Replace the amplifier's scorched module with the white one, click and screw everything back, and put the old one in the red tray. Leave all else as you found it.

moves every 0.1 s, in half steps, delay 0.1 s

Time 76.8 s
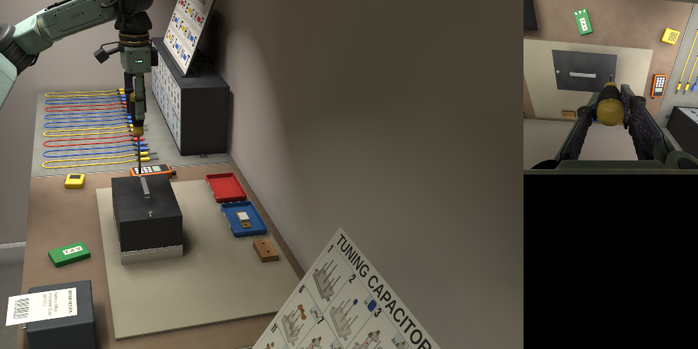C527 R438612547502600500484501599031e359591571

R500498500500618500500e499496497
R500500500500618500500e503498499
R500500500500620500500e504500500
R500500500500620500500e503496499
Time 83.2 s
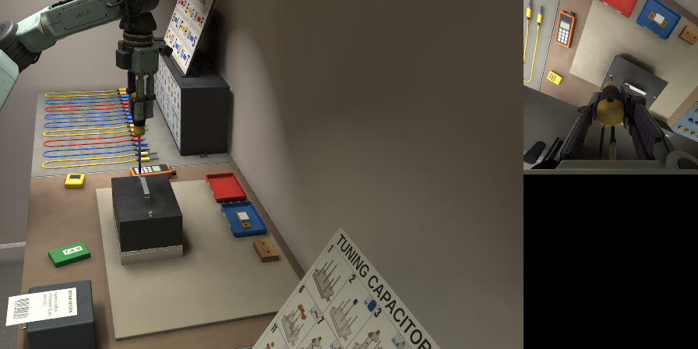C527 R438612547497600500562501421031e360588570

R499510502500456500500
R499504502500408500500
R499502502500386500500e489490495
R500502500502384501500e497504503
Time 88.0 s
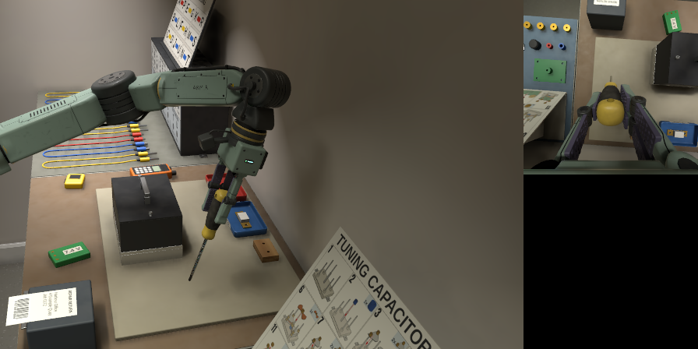C527 R492636473467594488466500594031e436601523

R534560478497508512500e531524439
R513548495498502504500e513522486
R503528503e501512507
Re499502506
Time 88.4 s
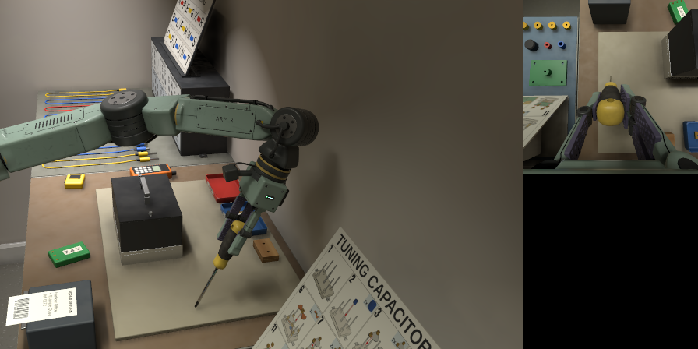C527 R497646470461591487471501596031e440605516

R500500500
hold
R504502502501500498500
R521512507503500493500
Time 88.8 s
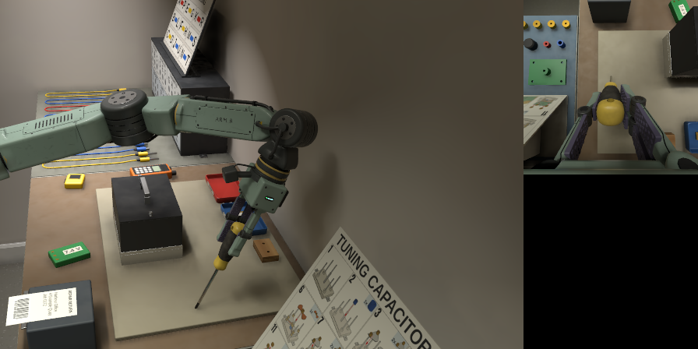C527 R497646470462591487470501596031e440605516

R540526513506500485500
R548536514506500481500
R546542515507500479500
R542546514507500479500
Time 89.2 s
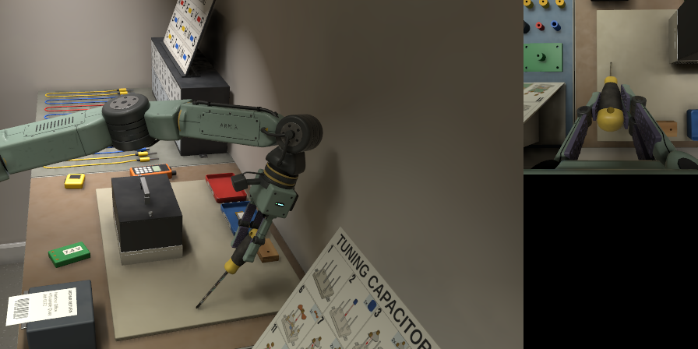C527 R505652473470595490470501596031e441607513

R538550512507500479500
R535552511506500481500e498510514
R531554509506500481500e497510518
R525556507506500481500e497516523
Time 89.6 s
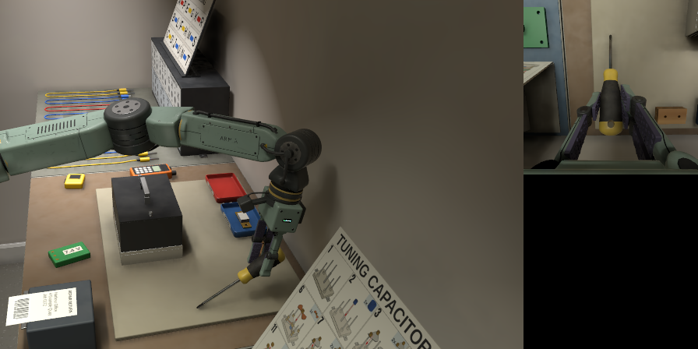C527 R513664475485599495471500596031e441610515

R521558507506500481500e495516526
R515558505506500481500e491514531
R511556505505500483500e492514529
R506536502503500488500
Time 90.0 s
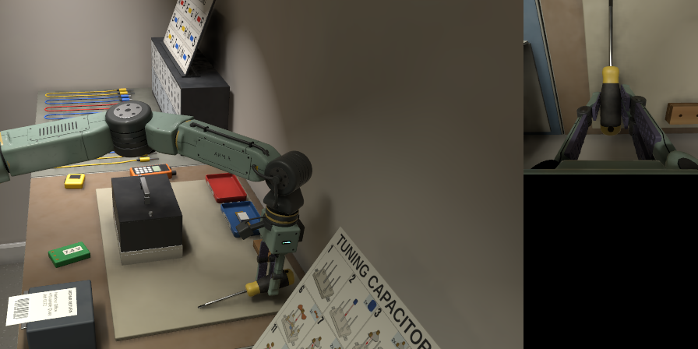C527 R517676476498600500471499596031e440614521

hold
hold
R500500500501500498519
hold
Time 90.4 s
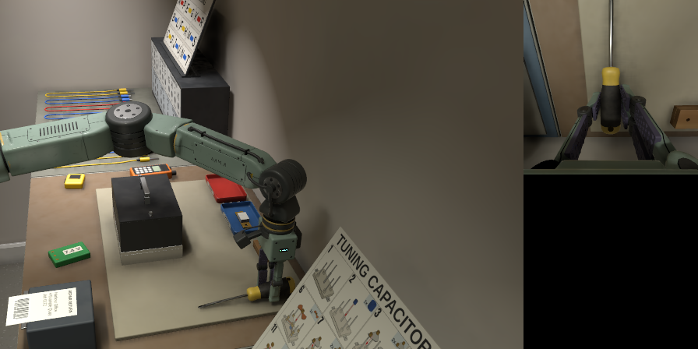C527 R517677477499600500470500595031e439614522

R500500500
hold
hold
hold
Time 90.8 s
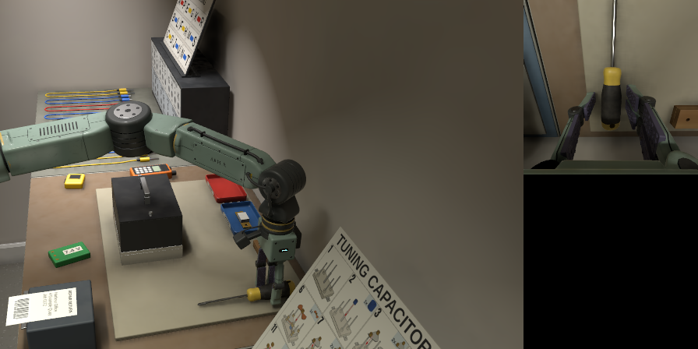C527 R517678477500600500470500595050e439614522

R500494500
R500458500
R500418500
R501396498e494450484
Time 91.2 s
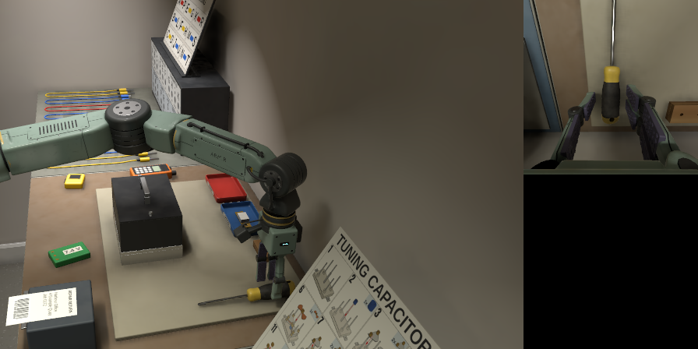C527 R517669477500600500470500595050e439610521

R501398498e494448478
R500398500e495452476
R494406504500506500467e494458484
R468426514500526500500e480462522
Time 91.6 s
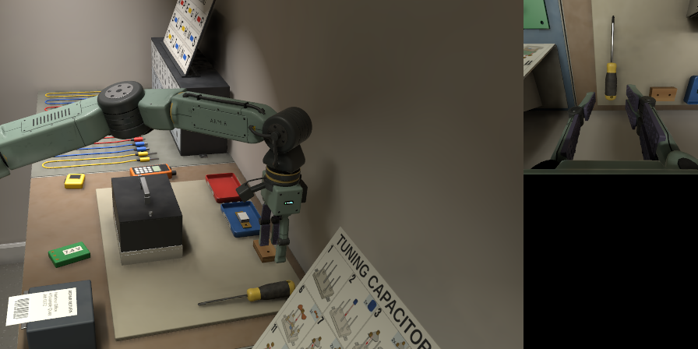C527 R517649477500600500471500596050e438602518

R436454527500550500500e463470565
R419480537500564500500e453482589
R408494541499570502500e446492594
R404500541501574503500e441500590
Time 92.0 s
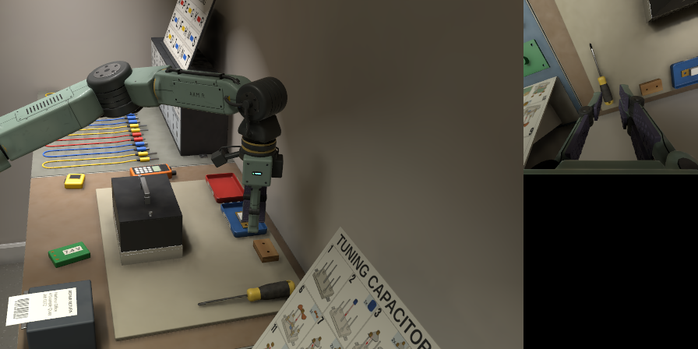C527 R501640484501600500515500599019e427595534

R402502540501576503500e440506583
R405502539499574502500e441512577
R406502540498572504500e441516570
R406502542500574504500e439520565
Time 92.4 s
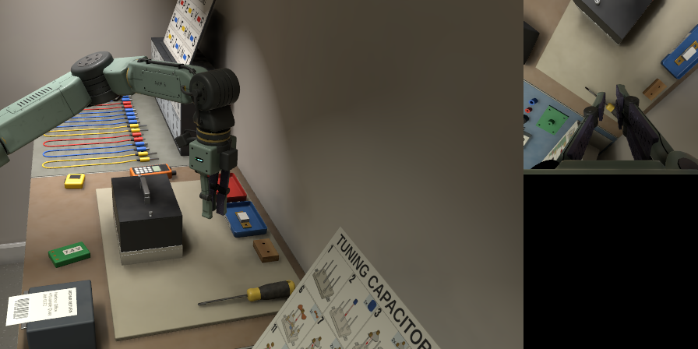C527 R480640492501600500565499576017e413597551

R406502540501574503500e439526561
R404502541499574502500e433526558
R407506538499572502500e423506552
R420532533501562503500e431512544
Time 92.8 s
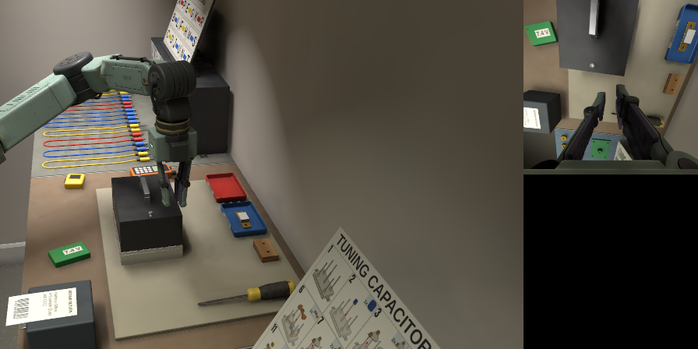C527 R459640501501600500595499530017e398600564

R444554524501544503500e454534535
R470542513498524504500
R489514504
hold
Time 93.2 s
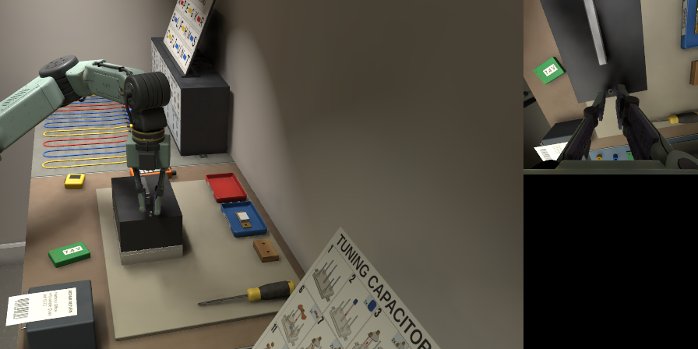C527 R451648504500600500600500509017e391605569

hold
R503508499
R503516499
R503520499
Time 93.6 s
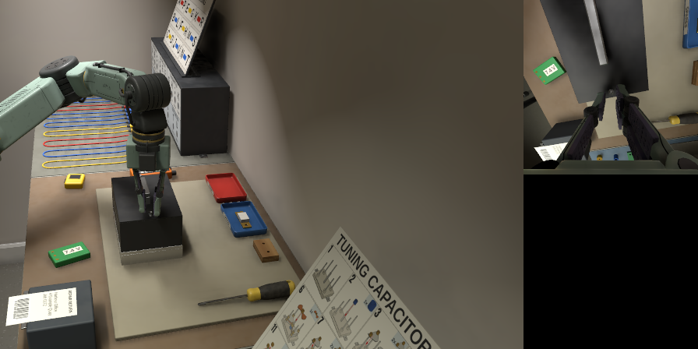C527 R452649504500600500600500510017e392606569

R501518498
R500510500
hold
R500500500
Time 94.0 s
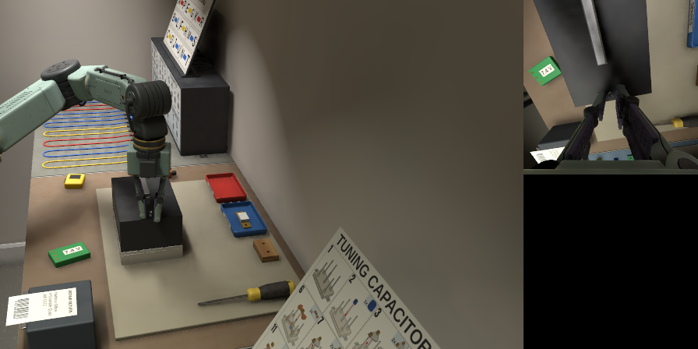C527 R452652504500600500600500510017e392608569

R500500500500500500490
hold
R500500500
hold
hold
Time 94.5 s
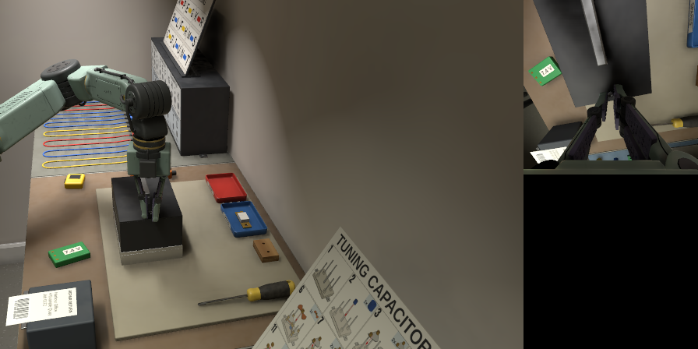C527 R452652504500600500600500510008e392608569

hold
R500500500500500500497
hold
hold
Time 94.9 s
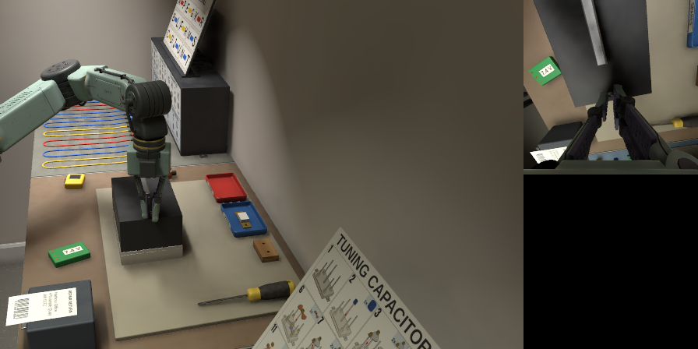C527 R452652504500600500600500510008e392608569

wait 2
R500498500
R500496500500498500500
R500494500500484500500
R502494501500468500500e494480498
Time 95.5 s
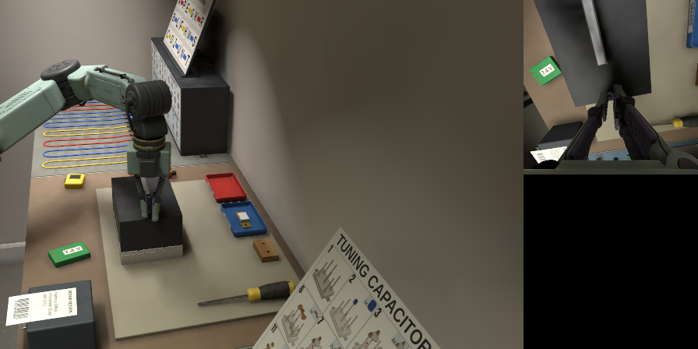C527 R452651504500600500599500512008e392607569

R504496502500448500500
R504498502500438500500
R502500501500458500500
hold
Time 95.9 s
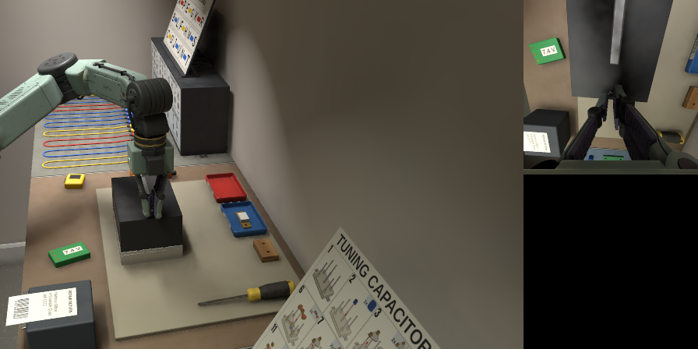C527 R452651504500600500588500547008e391603569

hold
hold
R500478500e497486497
R504456500e500474491
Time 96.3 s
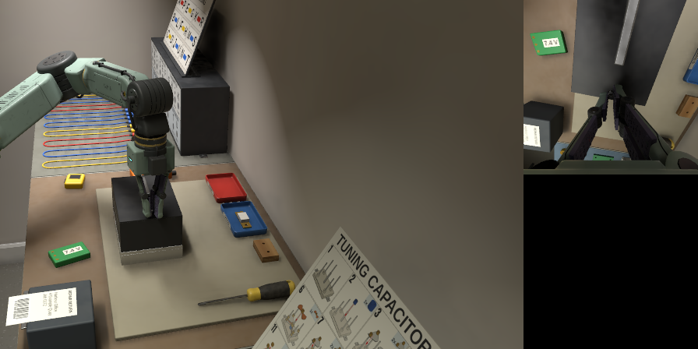C527 R452650504499600500587501549008e390602568

R528446506500502500500e513474484
R558450512500506500500e531482479
R583470519500508500500e549492471
R597490522500508500500e557502468
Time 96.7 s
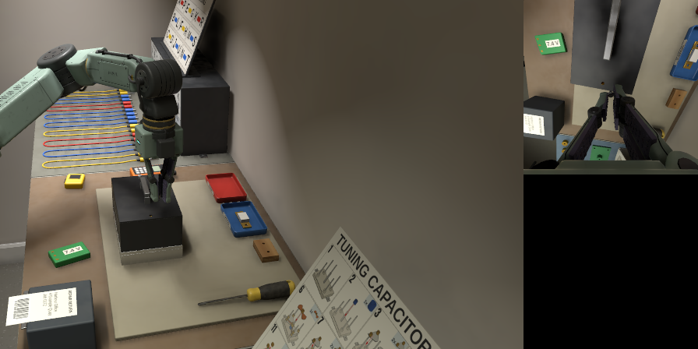C527 R461639506500600500588501547008e397598564

R607500525500510500500e561508465
R607504525501510498500e562508462
R605504524501510498500e562508457
R605502524501510498500e563508449
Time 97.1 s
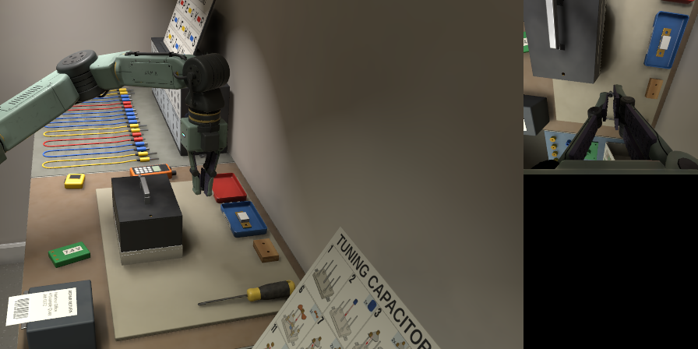C527 R481639510499600499591502541008e407599558

R605502524502510496500e564508443
R607506525502510496500e565510436
R595524522503510497500e559516439
R578544516503508497500e548524449
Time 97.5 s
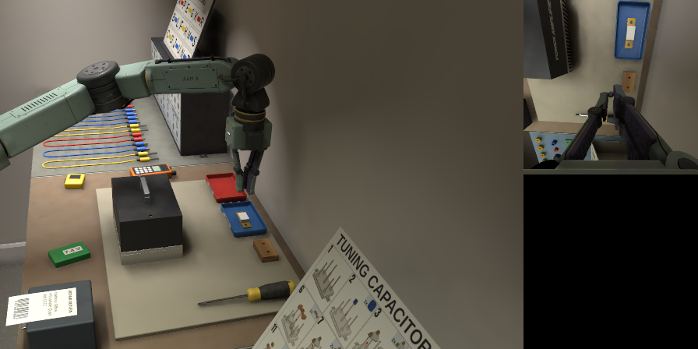C527 R506640516499600499594502534008e425602542

R547566512e526536481
R519582506e507542509
R504590502e498540521
R500590500e495544522
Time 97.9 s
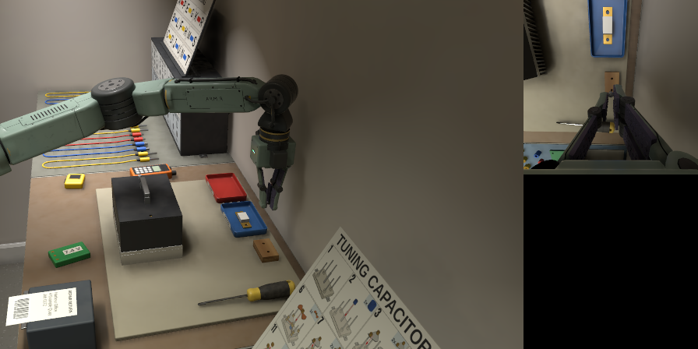C527 R514655518499600500595501531008e428610540

R500588500e497544518
R500580500e499538513
R500550500e499522506
hold
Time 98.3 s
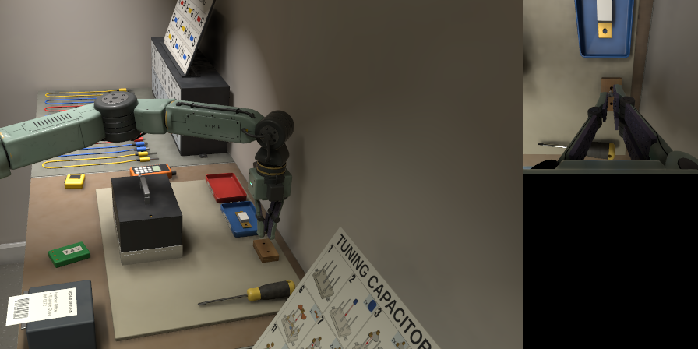C527 R514671518500600500595500531008e428617543

hold
hold
R500500500
hold
R500502500
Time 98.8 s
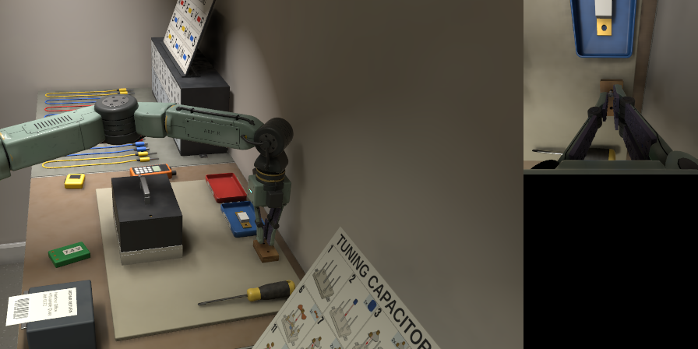C527 R514673518500600500595500531008e428618543

R502502501
R502506501497500501500
R502508501
R500508500500500500500
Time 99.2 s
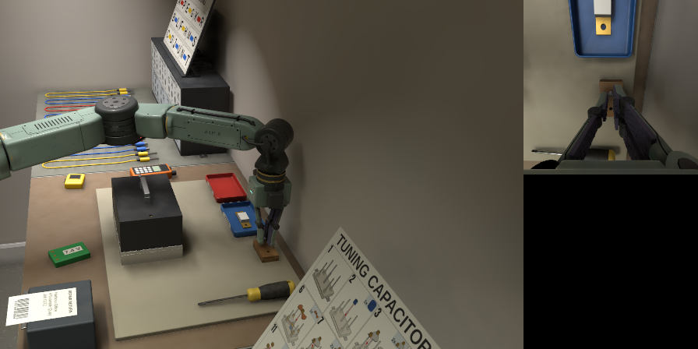C527 R515674518499600499595501531008e428619543

hold
hold
hold
R500506500
R500510500
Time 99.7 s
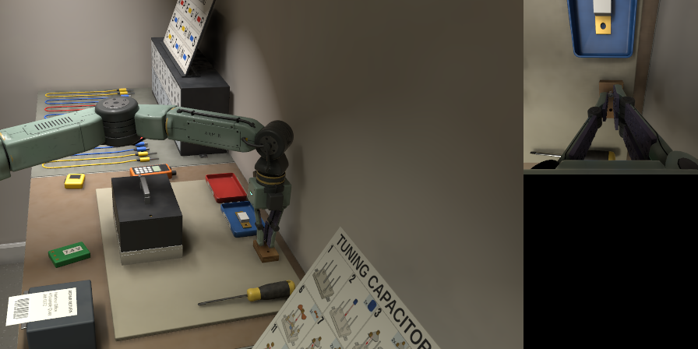C527 R514675518500600500595500531008e428619543

hold
R500502500500500500509
hold
hold
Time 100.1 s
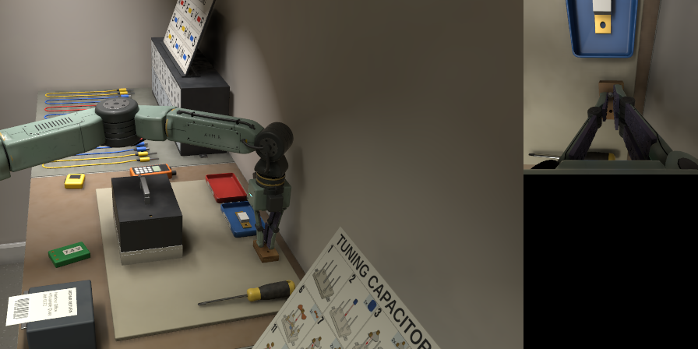C527 R514676518500600500595500531011e428619543

R502504501
R502496501
R502458501
R500412500
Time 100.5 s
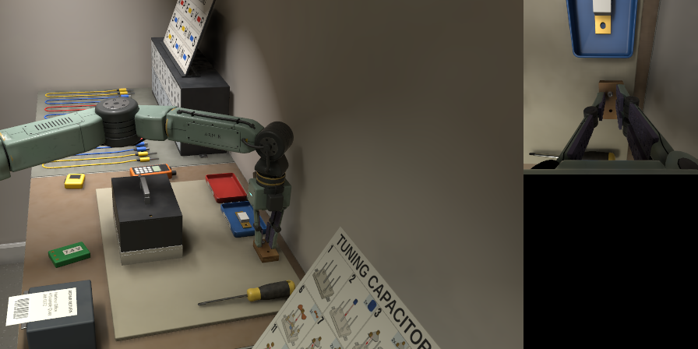C527 R515673518499600500595501531017e428618543

R500388500e501442483
R500390500e503440477
R495394502e497444481
R480406506500502500500
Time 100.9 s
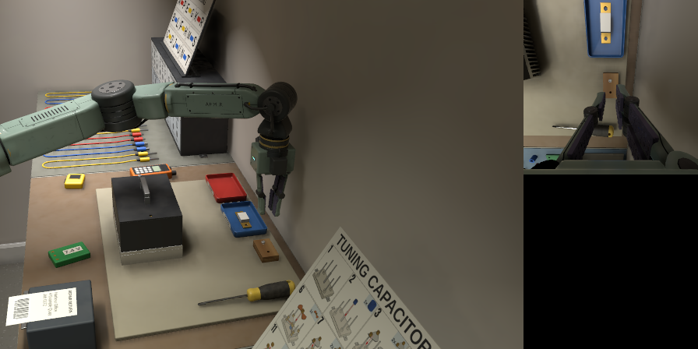C527 R514648519500600500595500531017e428606539

R446438520500504500500
R414476533500508500500
R397496541499508502500e416494588
R396500538499508502500e414496578
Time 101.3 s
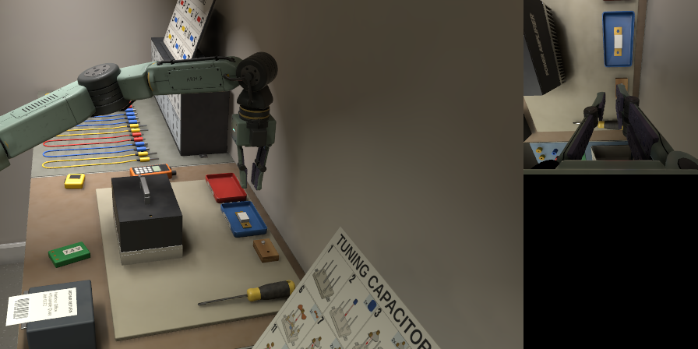C527 R498640524500600500596500526017e415601552

R394500539499508502500e410500572
R396502538499510502500e409504563
R394504539499510502500e406506557
R394502539499508502500e402504549
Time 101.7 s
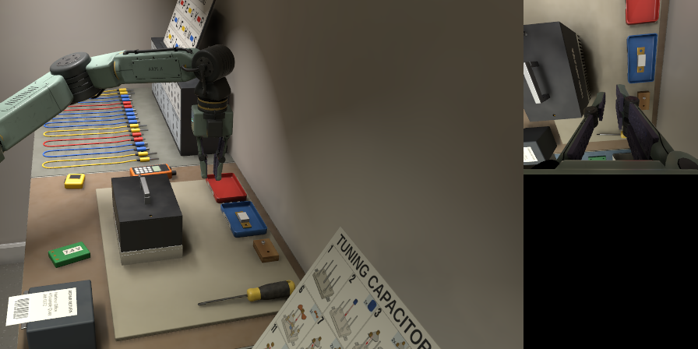C527 R475640533501600500598499520017e394602567

R396500538498508504500e395484537
R397502536498508504500e391482529
R395502537499508502500e392502527
R396508538499508502500e396514523
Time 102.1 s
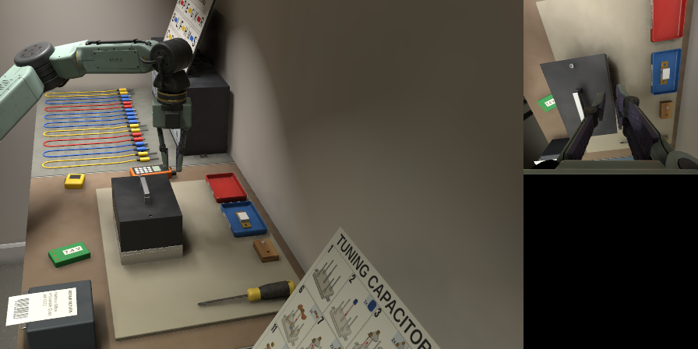C527 R453640541501600500599499514017e371600574

R412532532499508502500e408520517
R438554523499506502500e423506506
R466542514e452494499
R488514503
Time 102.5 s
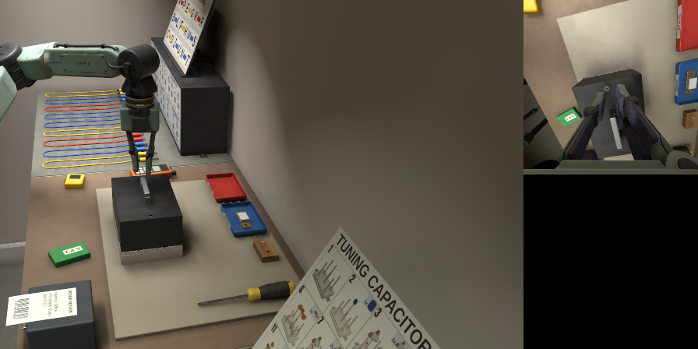C527 R439648546500600500600500510017e354602575

hold
hold
R500508500
R498516499
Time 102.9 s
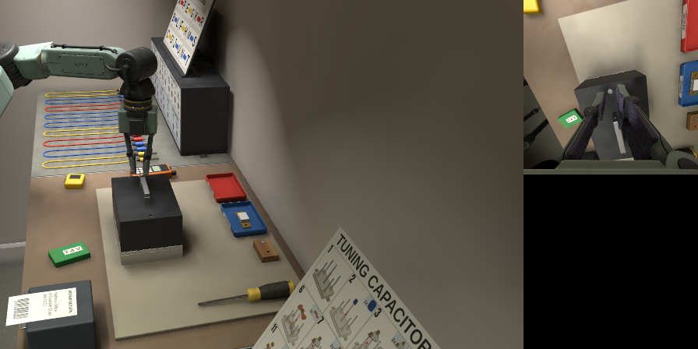C527 R438648546500600500600500510017e354601575

R501520498
R501518498
R500510500
hold
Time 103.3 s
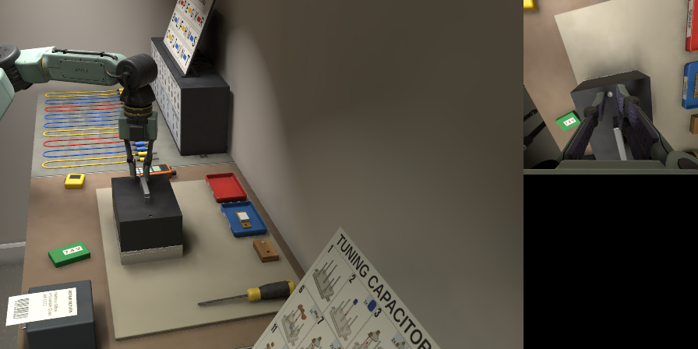C527 R438652545500600500599500510017e354604576

hold
R500500500499500502490
hold
R500500500500500500500
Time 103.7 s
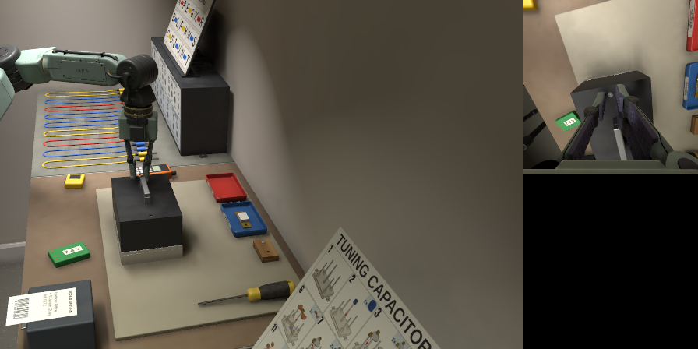C527 R438652546499600500599501510010e355604576

hold
hold
hold
R500500500500500500497
hold
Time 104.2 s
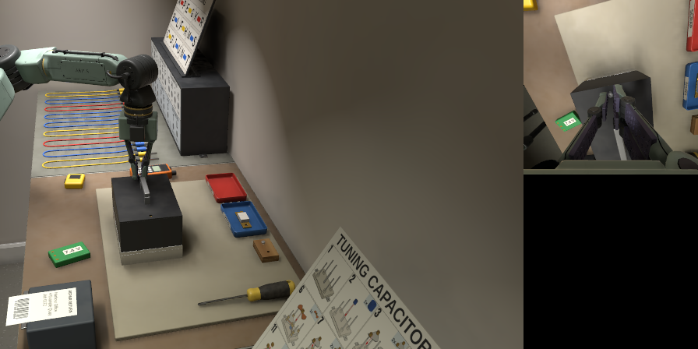C527 R438652546499600500599501510008e354604576

hold
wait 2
R500498500
R500494500500498500500
R500494500500484500500
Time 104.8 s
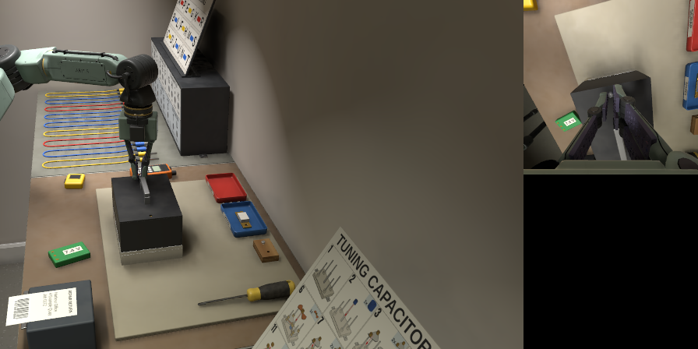C527 R438651546499600500599501510008e354603576

R502496501500468500500e498482495
R502496501500450500500
R504498502500440500500e495472491
R504500502500458500500
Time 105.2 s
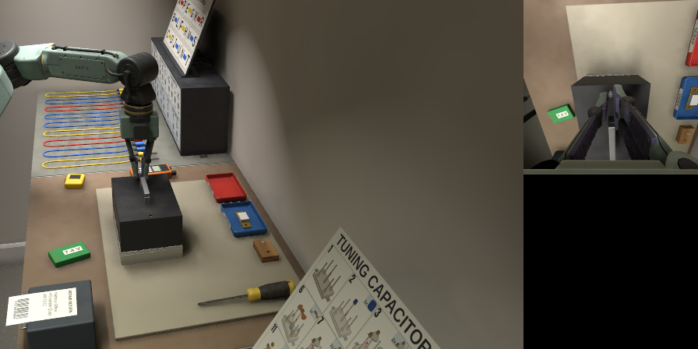C527 R439650546499600500592501538008e354599574

hold
hold
hold
R498478499
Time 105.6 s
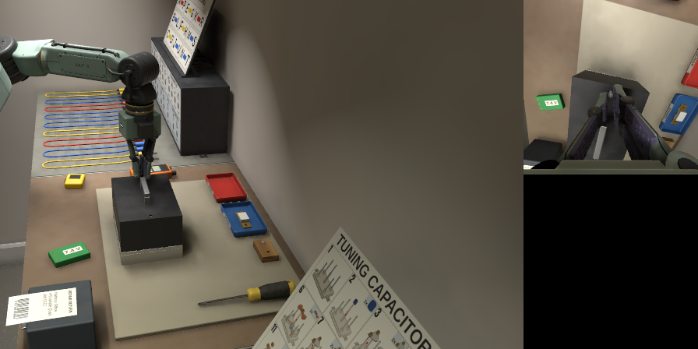C527 R439650546499600500587501550008e354598574

R503458497
R527446488500502500500
R553450477500504500500e560470487
R576470465500506500500e581474483
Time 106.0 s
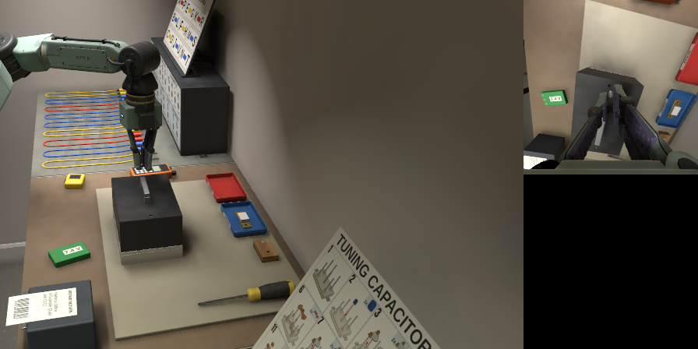C527 R443641544500600499587501549008e360593572

R591490456500508500500e598484479
R596500454500508500500e604496477
R597502457501508498500e601498472
R597502457501508498500e598500466
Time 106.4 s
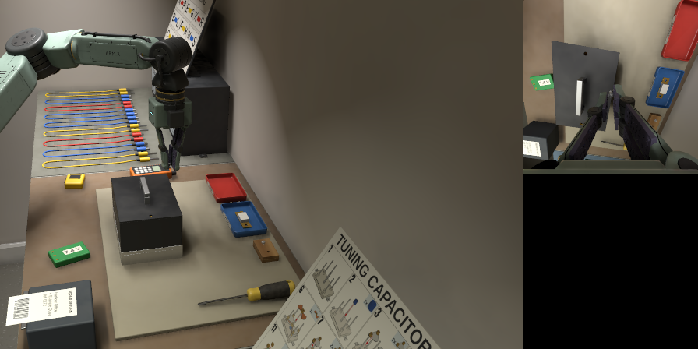C527 R462639535499600499590502544008e383591567

R596502454501506498500e596504459
R599502453501506498500e597506453
R598502455501508498500e593508447
R598500455501508498500e589510440
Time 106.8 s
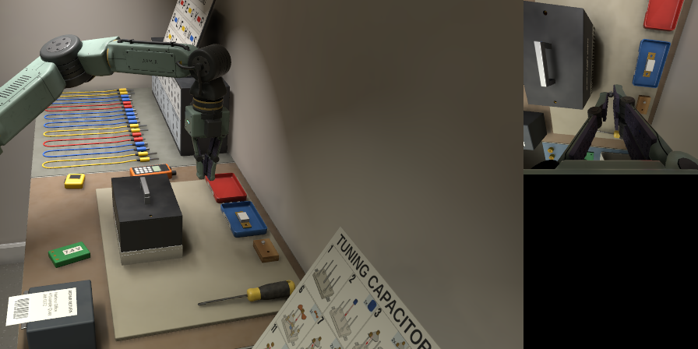C527 R484639525499600499592502539008e404592557

R597502457501508498500e588514433
R600502456501508498500e585516424
R594506458501506498500e579518419
R585524460501506498500e568524423
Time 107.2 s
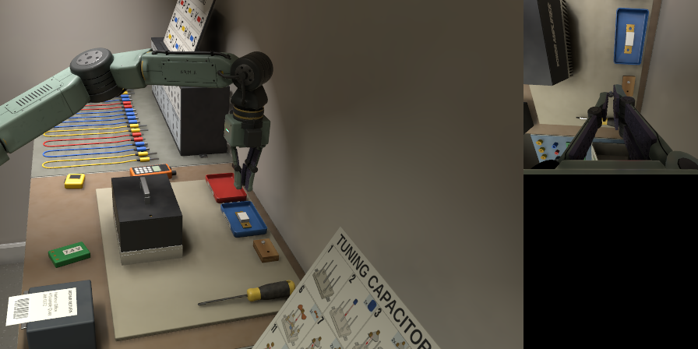C527 R505639516498600499594502533008e423596540

R570546469502506496500
R542568483
R515582496
R502590501e498540525
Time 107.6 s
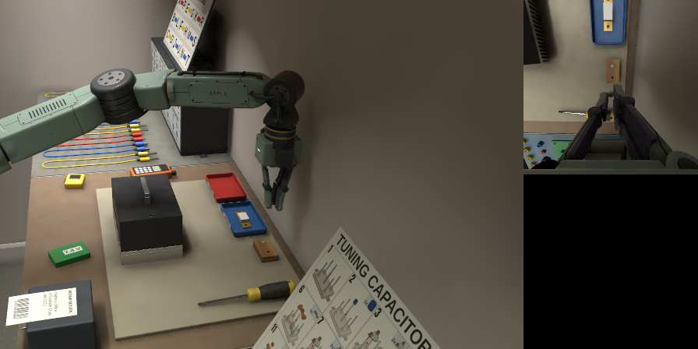C527 R517650510499600500595501530008e431604533

R500588500e497536523
R500588500e498540519
R499582502e500538515
R499552502e500524509
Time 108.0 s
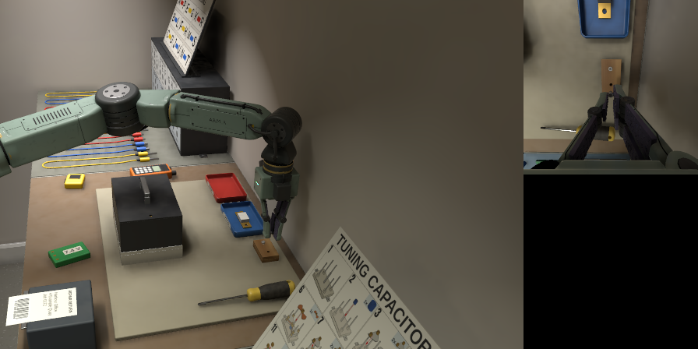C527 R517669510499600500595501531008e431612537

R500514500e498506504
Re500498500
hold
hold
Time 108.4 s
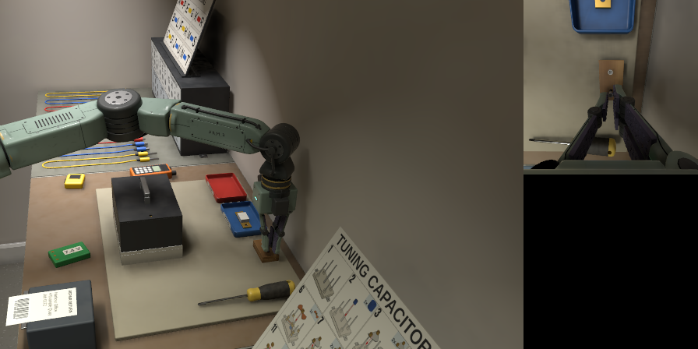C527 R517673510500600500595500531008e431613537

R500502500
R502504501
R502506501
R500508500
hold
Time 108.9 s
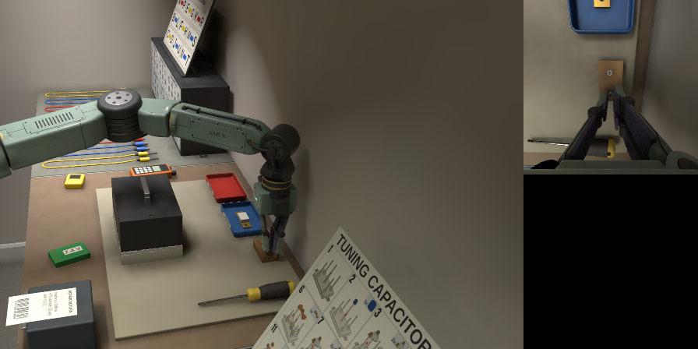C527 R517674510500600500595500531008e431613537

R500502500
hold
hold
R500506500
R500510500
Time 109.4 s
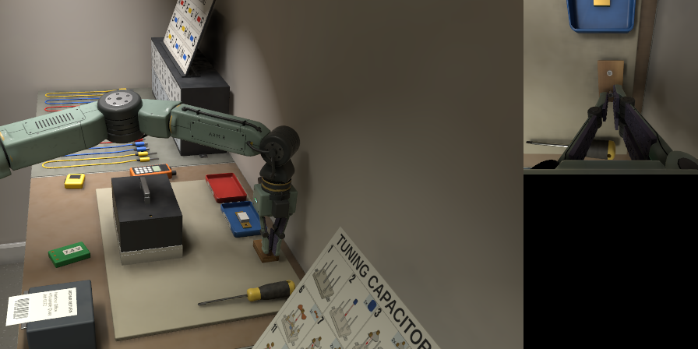C527 R517675510500600500595500531008e431613537

R500508500
R500502500500500500509
hold
hold
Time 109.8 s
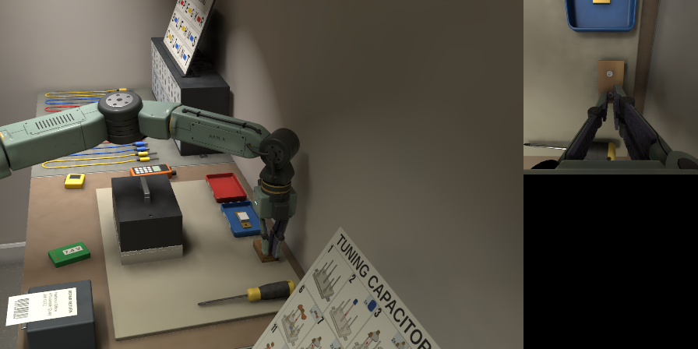C527 R517676510500600500595500531009e431614537

hold
R500494500
R500454500
R500410500e499454487
